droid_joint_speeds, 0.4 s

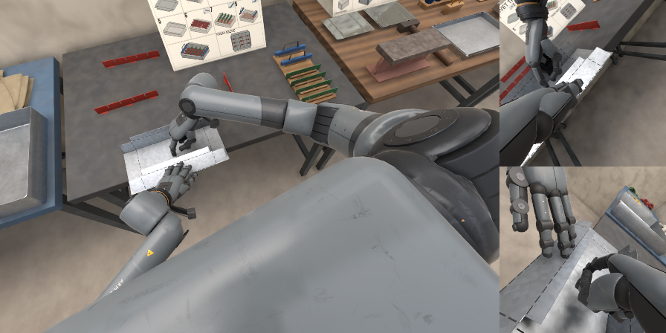R joints 33 30 -47 88 65 -63 -40, 532 -46 815, -1 -8 -100, 13 99 -8, 0, tips 35 77 94, 30 111 120, 6 40 65, -13 38 60. L joints 0 38 -58 122 -1 -63 41, 369 51 812, -7 3 -100, -89 45 8, 30, tips 58 -103 74, 33 -143 96, 6 -157 96, -22 -144 97. Torso joints 727. Base. Camera 97 -30 1459, 37 -21 -91, -50 -87 0

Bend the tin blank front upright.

[0.00, 0.00, 0.00, 0.00, 0.00, 0.00, 0.00, 1.00, 0.000, 0.000, 0.000, 0.000, -0.006, 0.000, 0.000, 0.000, 0.000, 0.000, 0.000, 0.000, 0.00, 0.00, 0.00, 0.00, 0.00, 0.00, 0.00, 0.72, 0.000, 0.000, 0.000, 0.000, 0.000, 0.000, 0.000, 0.012, 0.017, 0.000, 0.000, 0.000, 0.000, 0.000, 0.000, 0.000]
